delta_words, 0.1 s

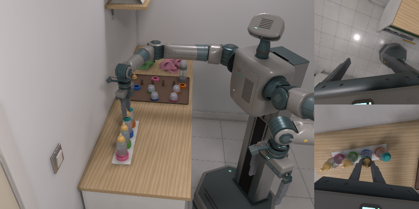R -163 939 1284, 0 100 1, 37 -1 93, 33. L 389 820 679, 0 100 0, -35 0 94, 128. Base. Camera 1111, 0 57 82, 100 -1 0

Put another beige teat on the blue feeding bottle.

R left 1 down 1 near 1 tipaway 0 close 3 L up 1 away 1 B500500500
